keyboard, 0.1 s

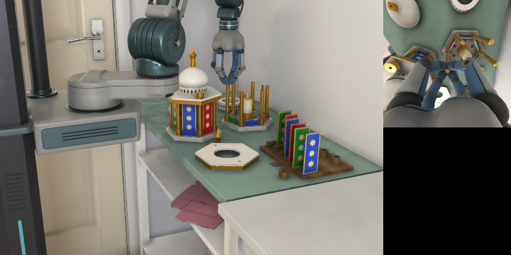R 113 387 1604, 0 100 -1, 81 0 -59, 6, tips 0 -13 156, 13 0 157, 0 13 157, -12 0 157. Base. Camera 1304, 0 33 95, 100 1 0

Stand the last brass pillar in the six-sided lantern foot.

> f3 x6
